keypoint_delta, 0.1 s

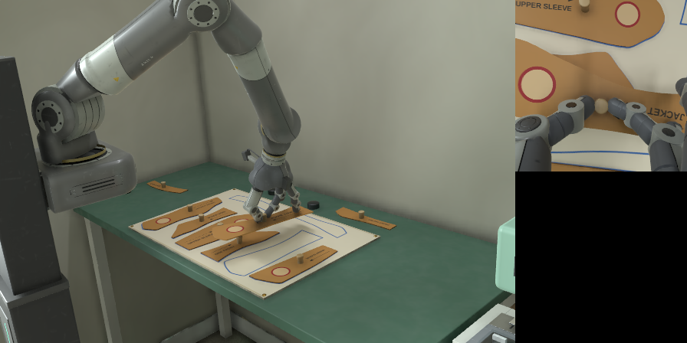R -30 572 1400, -20 93 30, 75 -5 66, 13, tips 0 -19 175, 30 95 177, 0 17 178, -30 95 176. Base. Camera 660, -3 31 95, 100 8 0

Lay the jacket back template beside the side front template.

R522512463502499499479501485t500506498i500500500m500491497r500500500 B500500500
